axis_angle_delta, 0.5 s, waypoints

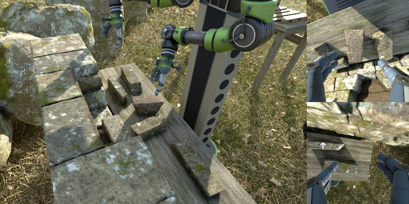R 324 -333 929, 28 -13 -95, 22 -96 19, 94, tips 0 -56 145, 12 55 147, -12 54 147. L 233 25 842, 30 -8 -95, 37 93 4, 95, tips 0 57 145, 12 -56 147, -12 -55 147. Base. Camera 620 675 1389, -38 -65 -65, -88 46 5

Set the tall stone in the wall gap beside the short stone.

right position: 0.0 0.0 0.0; gripper: 9.4; index: 0.0 0.0 0.0; middle: 0.0 0.1 0.0
left position: 2.1 -1.7 -6.5; rotation: 0.27 0.04 0.96 3.4; gripper: 9.6; thumb: 0.0 0.0 0.0; index: 0.0 0.0 0.0; middle: 0.0 0.0 0.0
base: 0.0 0.0 0.0
